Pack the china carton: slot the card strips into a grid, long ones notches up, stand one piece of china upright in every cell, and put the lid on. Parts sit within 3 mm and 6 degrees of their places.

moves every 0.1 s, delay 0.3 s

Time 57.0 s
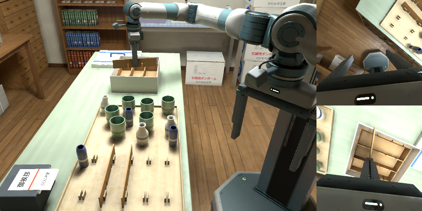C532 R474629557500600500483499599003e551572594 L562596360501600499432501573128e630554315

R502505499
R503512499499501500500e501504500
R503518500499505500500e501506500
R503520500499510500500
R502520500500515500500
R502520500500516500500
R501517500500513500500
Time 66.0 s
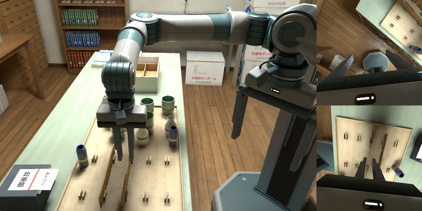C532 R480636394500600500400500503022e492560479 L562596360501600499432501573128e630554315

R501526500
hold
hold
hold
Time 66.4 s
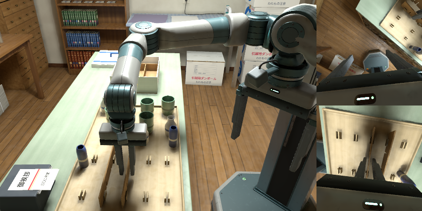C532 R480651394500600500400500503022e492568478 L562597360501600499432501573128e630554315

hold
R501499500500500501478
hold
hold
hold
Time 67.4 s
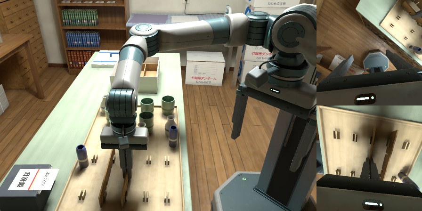C532 R480654394500600500400500503003e492570478 L562597360501600499432501573128e630554315

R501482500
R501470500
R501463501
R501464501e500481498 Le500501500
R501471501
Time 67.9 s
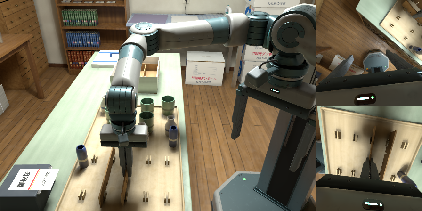C532 R480651394500600500400500503003e492569478 L562597360501600499432501573128e630554315

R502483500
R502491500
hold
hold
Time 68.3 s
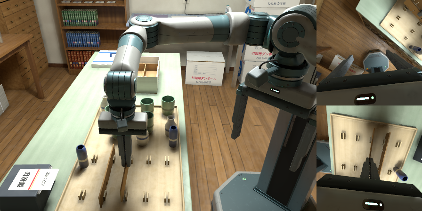C532 R480640394499600499400499503003e492563479 L562596360501600499432501573128e630554315

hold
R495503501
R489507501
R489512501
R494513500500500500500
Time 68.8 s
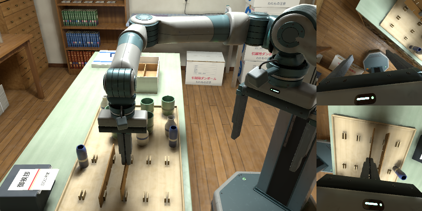C532 R480639394500600500400500503003e492562479 L562596360501600499432501573128e630554315

R499514500
R501513501
R501512501
R501511500
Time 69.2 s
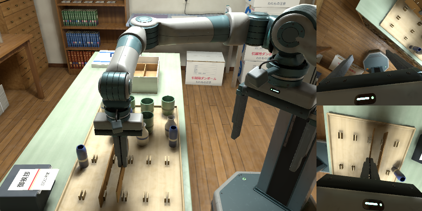C532 R477642394500600500400500503003e492564478 L562597360501600499432501573128e630554315

R501508500
hold
hold
R501500501500500500515
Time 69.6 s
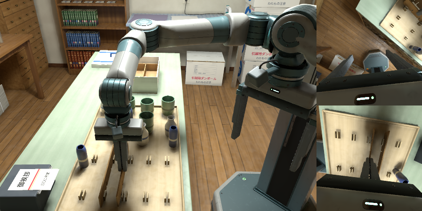C532 R477647395500600500400500503003e492566478 L562596360501600499432501573128e630554315

R501500501500500500506
hold
hold
hold
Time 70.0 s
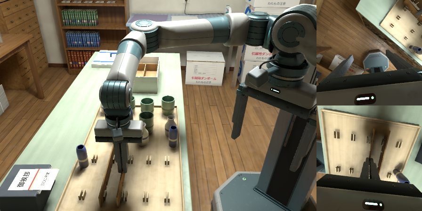C532 R477648394500600500400500503016e492567478 L562596360501600499432501573128e630554315

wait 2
R501505500
R501510500
R502515500
R501514500
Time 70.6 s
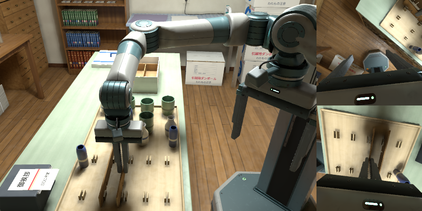C532 R477648395500600500400500503008e492567478 L562596360501600499432501573128e630554315

R501510500
hold
hold
hold
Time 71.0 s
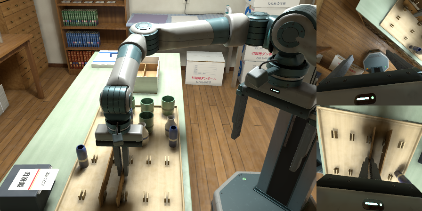C532 R477652394500600500400500503008e492569477 L562596360501600499432501573128e630554315

R502499500500500500492
hold
hold
hold
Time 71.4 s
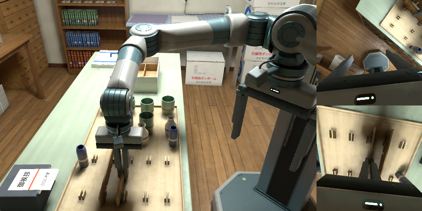C532 R477653394500600500400500503008e492570477 L562596360501600499432501573128e630554315

hold
R501499501
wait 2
R501491500
R501482500
R501469500
R501463500
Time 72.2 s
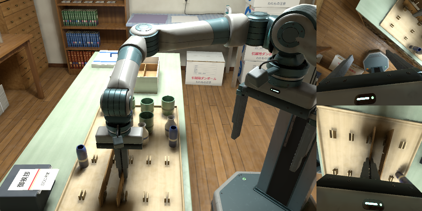C532 R477653394500600500400500503003e492570477 L562596360501600499432501573128e630554315

R501464501
R501471501
R501483501
R501491500
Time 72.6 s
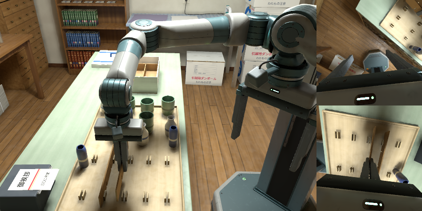C532 R477644394500600500400500503003e492566478 L562596360501600499432501573128e630554315

hold
hold
hold
R501494501
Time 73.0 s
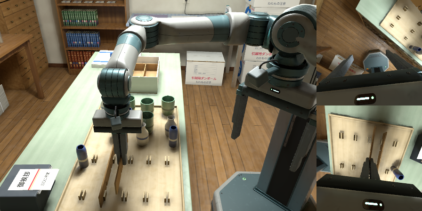C532 R477639394500600500400500503003e492563478 L562596360501600499432501573128e630554315

R501488501
R501479500
R501472503
R501467518500503500500e499481516
R502467538500507500500
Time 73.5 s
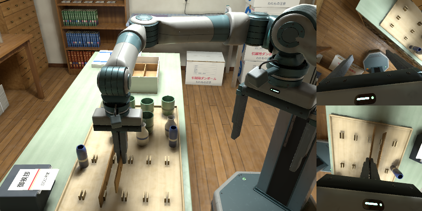C532 R477637395500600500400500503003e492562478 L562597360501600499432501573128e630554315

R502475556500511500500
R502486568500514499500
R501494572501515499500
R501498573501516499500
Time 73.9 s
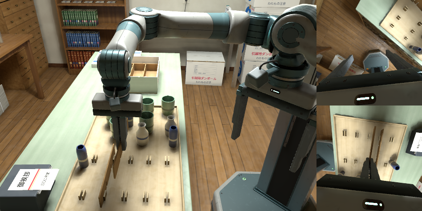C532 R476627401499600499400499507003e492557484 L562597359501600500432501573128e630554315

R502499573501516499500
R502499574501516500500
R502499574501516500500
R502499574501516500500
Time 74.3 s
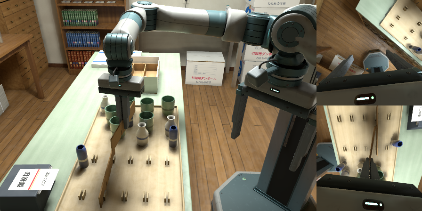C532 R476625424500600499403500524003e491556506 L562596360501600500432501573128e630554315

R502499573501516499500
R502499573500516499500e525506563
R502499573500517499500e528506561
R502499573500517500500e531507559
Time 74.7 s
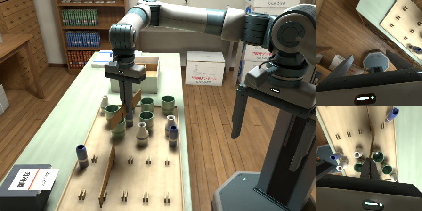C532 R476625448499600500409499541003e495558528 L562596360501600500432501573128e630554315

R502499573501517500500
R502499573501516500500
R502499573501516500500
R502499573501516500500
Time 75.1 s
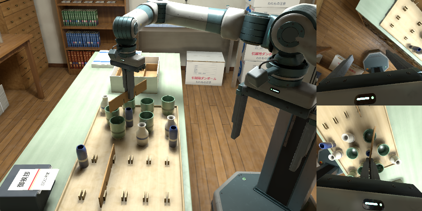C532 R476625472500600499418500557003e504560550 L562596360501600500432501573128e630554315

R502499573501516500500
R502498573501516500500
R502498573501516500500
R502499573501516500500e541513533
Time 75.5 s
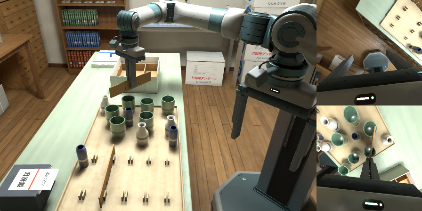C532 R476625495500600500430500571003e516564568 L562596360501600500432501573128e630554315

R501499573500516500500e540513530
R501499573500516500500e538514526
R502499573500516500500e538512524
R502498573501517500500e536510521
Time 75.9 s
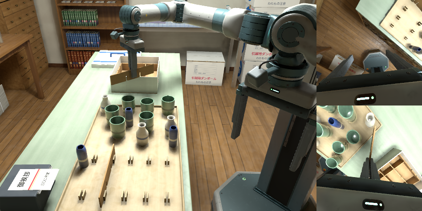C532 R475625519500600500444500583003e530567581 L562596360501600500432501573128e630554315

R502498573501517500500e533508518
R502499573501516500500
R502500573501516500500e528495514
R502501571501515500500
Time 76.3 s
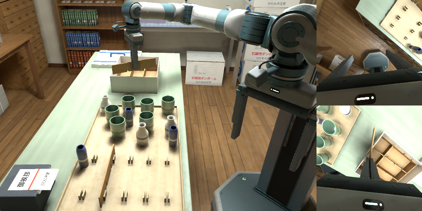C532 R475625543500600499460501592003e543572590 L562596360501600499432501573128e630554315

R502506561501513501500
R502510547501509501500
R501509528501505501500
R501505514
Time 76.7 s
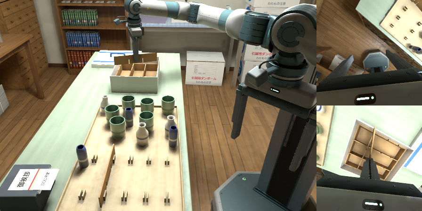C532 R475626567501600499477501597003e553572595 L562596360501600499432501573128e630554315

hold
hold
hold
hold
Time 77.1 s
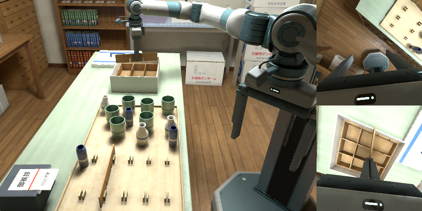C532 R475629576500600500483500599003e557571597 L562596360501600499432501573128e630554315

hold
R501499499
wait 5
R503505499
R503512499500502500500
R503518500500506500500
R502520500500511500500e501505500
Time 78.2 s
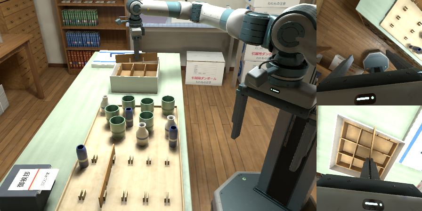C532 R475629576500600500483500599003e557571597 L562596360501600499432501573128e630554315

R502520500500515500500e501505500
R502519500500516501500e501506500
R502516500500513501500e501504500
R502513500e498504499
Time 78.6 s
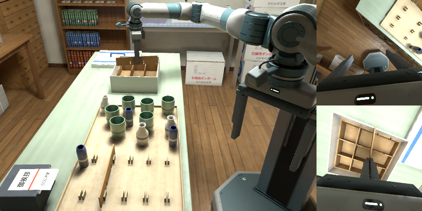C532 R475634576500600500488500599003e558571597 L562596360501600499432501573128e630554315

R501510500500504500500
R501508500
R501506500
R501505500
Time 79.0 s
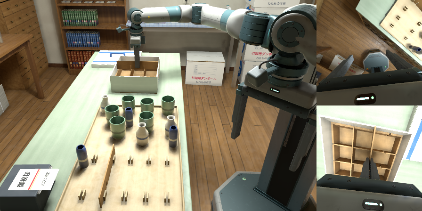C532 R476640576500600500503500600003e558573597 L562596360501600499432501573128e630554315

R501503500
hold
hold
hold
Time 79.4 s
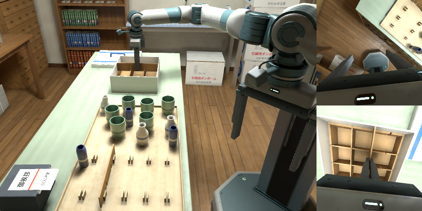C532 R475643576500600500505500600003e558574597 L562597360501600499432501573128e630554315

R502501501
hold
R502500502500499500500
R502499502
hold
R502500502
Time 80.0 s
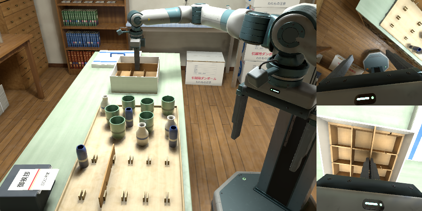C532 R475643576500600500505500600003e558573597 L562597360501600499432501573128e630554315

R502501501
R502502500
hold
hold
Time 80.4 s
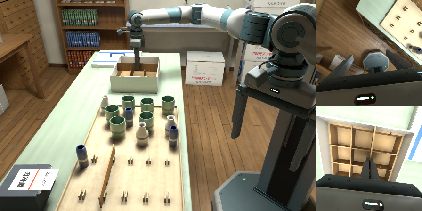C532 R476643576500600500504500600003e558574597 L562596360501600499432501573128e630554315

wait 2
R501504500
R501510500
R501515500
R502517500
